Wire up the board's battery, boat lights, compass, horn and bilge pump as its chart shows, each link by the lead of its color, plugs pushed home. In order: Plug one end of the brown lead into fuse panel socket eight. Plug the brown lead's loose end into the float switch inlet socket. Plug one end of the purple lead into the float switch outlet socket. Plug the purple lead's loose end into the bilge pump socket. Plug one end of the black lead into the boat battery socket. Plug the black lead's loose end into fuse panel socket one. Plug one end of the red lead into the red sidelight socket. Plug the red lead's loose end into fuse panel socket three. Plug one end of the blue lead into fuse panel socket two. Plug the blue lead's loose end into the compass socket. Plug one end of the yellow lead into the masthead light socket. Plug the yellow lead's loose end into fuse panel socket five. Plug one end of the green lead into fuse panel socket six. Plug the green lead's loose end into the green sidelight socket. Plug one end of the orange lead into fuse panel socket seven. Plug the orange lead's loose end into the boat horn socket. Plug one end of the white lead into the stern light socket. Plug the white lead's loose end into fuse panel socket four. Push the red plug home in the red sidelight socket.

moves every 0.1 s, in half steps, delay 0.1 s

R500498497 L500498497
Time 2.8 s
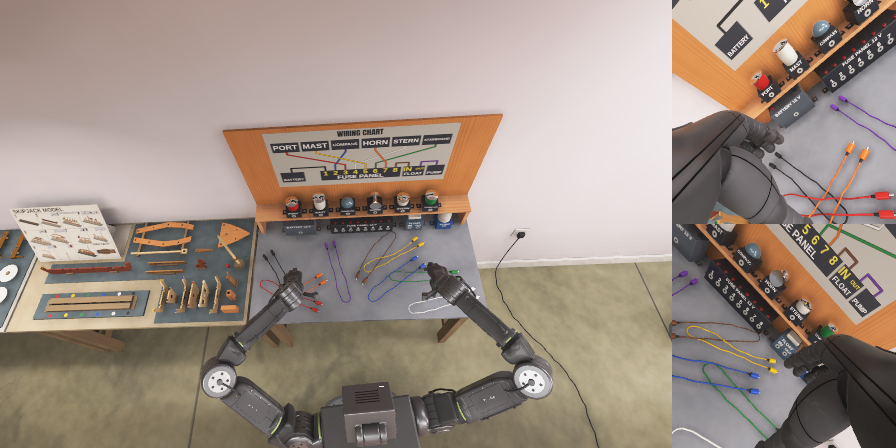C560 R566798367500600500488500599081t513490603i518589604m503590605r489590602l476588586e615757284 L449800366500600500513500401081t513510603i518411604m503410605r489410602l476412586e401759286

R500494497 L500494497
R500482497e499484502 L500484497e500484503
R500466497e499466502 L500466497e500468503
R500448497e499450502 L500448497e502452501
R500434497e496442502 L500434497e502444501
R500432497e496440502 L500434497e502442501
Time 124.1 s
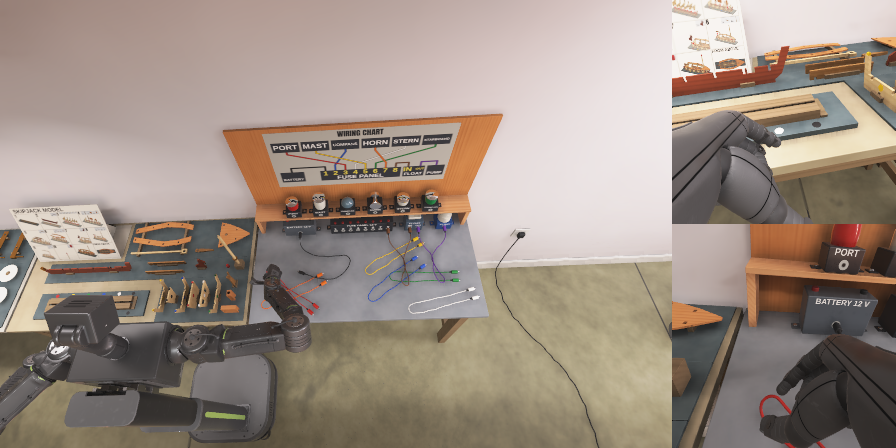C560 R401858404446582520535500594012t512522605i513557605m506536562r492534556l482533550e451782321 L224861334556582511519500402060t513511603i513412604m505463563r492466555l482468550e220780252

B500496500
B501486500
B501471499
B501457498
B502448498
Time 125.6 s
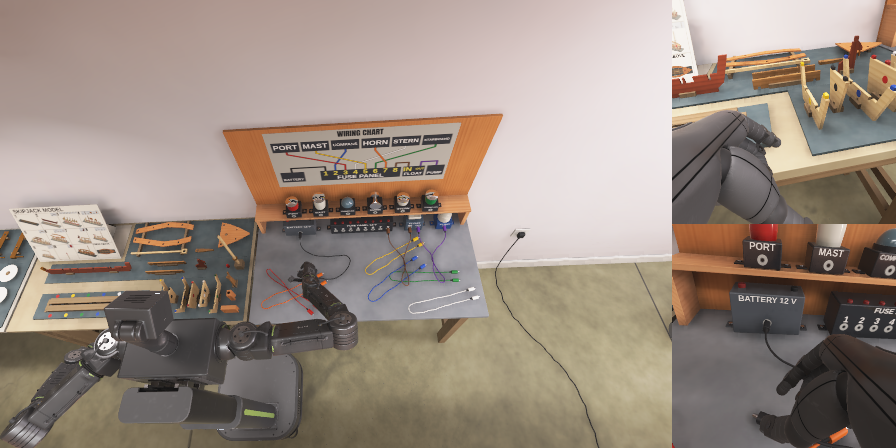C560 R439858405447582520536500593012t512522605i513557605m506536562r492534556l482533550e490782322 L262861337556582510518500402060t513511603i513412604m505463563r492466555l482468550e257780255

hold
hold
hold
R500522500t500498500i500502500
R503544500
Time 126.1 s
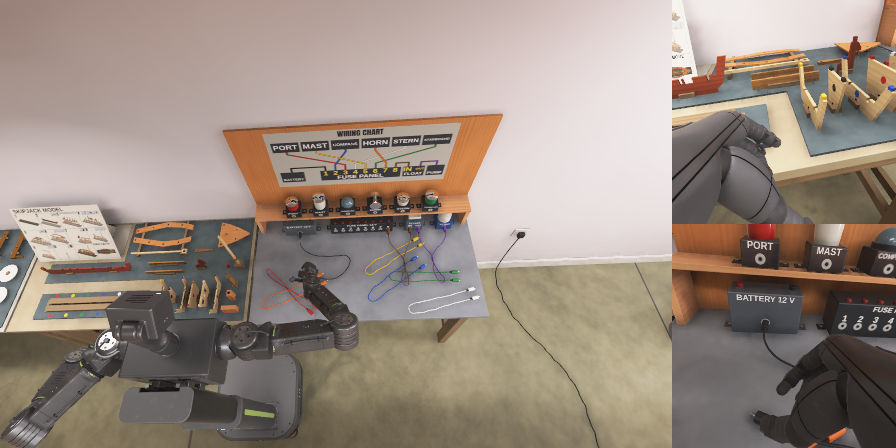C560 R440858405447582521536500593012t512522605i513557605m506536562r492534556l482533550e490782322 L262861337556582510518500402060t513511603i513412604m505463563r492466555l482468550e257780255

R503546500i500501500
hold
hold
hold
hold
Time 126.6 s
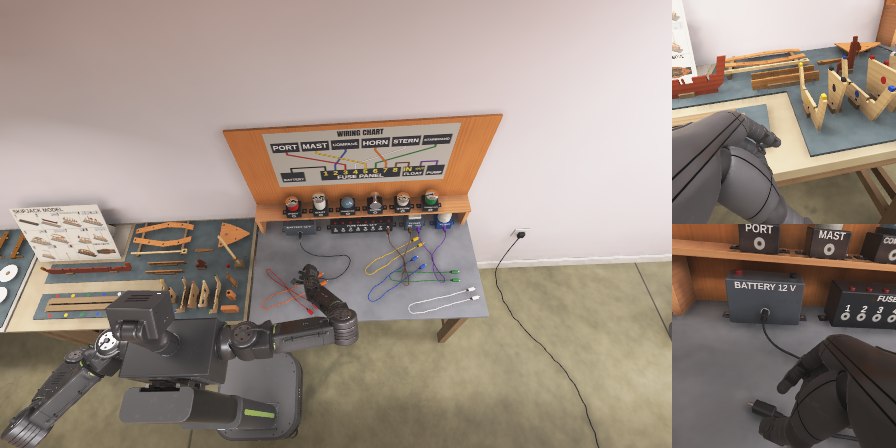C560 R440864405446582520536500593015t512520605i513558605m506536562r492534556l482533550e489784325 L262861337556582510518500402060t513511603i513412604m505463563r492466555l482468550e257780255

hold
R498508506
R495516514500502500500
R493528524500504500500
R491540530500506500500
R492550529
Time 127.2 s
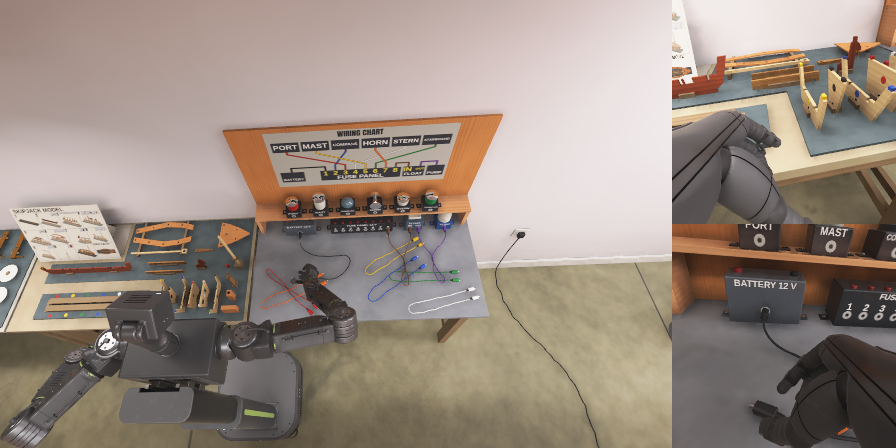C560 R440866407447582521536500593015t512520605i513558605m506536562r492534556l482533550e489785328 L262861337556582510518500402060t513511603i513412604m505463563r492466555l482468550e257780255

R494556523500504500500
R496548512
R499536504
R500522500
hold
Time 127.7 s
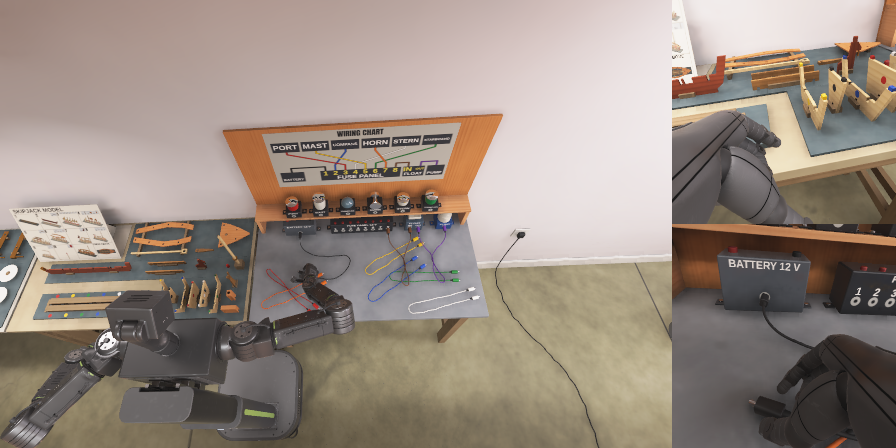C560 R439876411447582522538500592015t512520605i513558605m506536562r492534556l482533550e486790336 L262861337556582510518500402060t513511603i513412604m505463563r492466555l482468550e257780255

hold
hold
hold
Rt500506500i500495500
hold
Rt500506500i500495500
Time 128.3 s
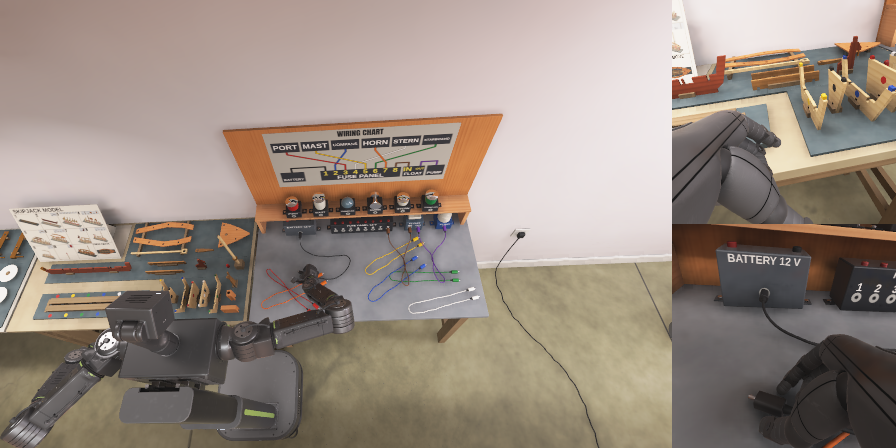C560 R439877411447582522539500592012t513522605i513556605m506536562r492534556l482533550e486791336 L262861337556582510518500402060t513511603i513412604m505463563r492466555l482468550e257780255

Rt500506500i500495500
Rt500506500i501495500
Rt500506500i501495500
Rt500503499i501497499
Rt500507497i501493497m500501499r500500499l501500499
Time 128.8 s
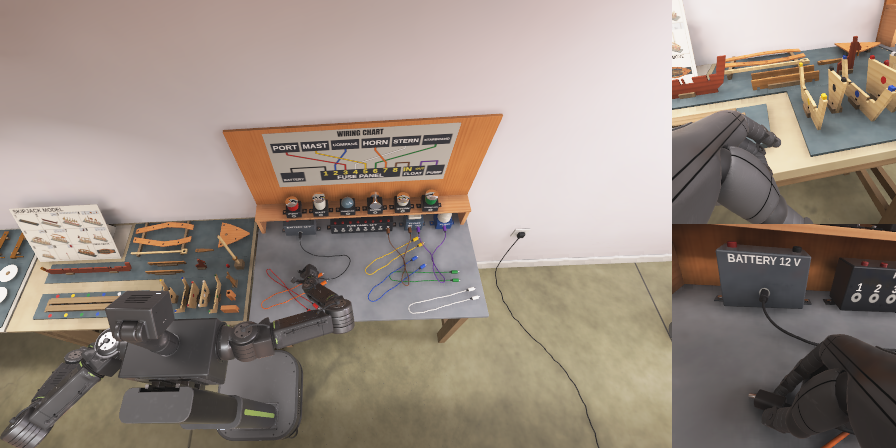C560 R439877411447582522539500592003t513528606i513551606m506536562r492534556l482533550e486791336 L262861337556582510518500402060t513511603i513412604m505463563r492466555l482468550e257780255

Rt501512495i502488495m500500497r500500497l501500498
Rt500509497i501492497
Rt500506498i500495499m500500497l500500498
Rm500500497r500500498l500500498
Rr500500498
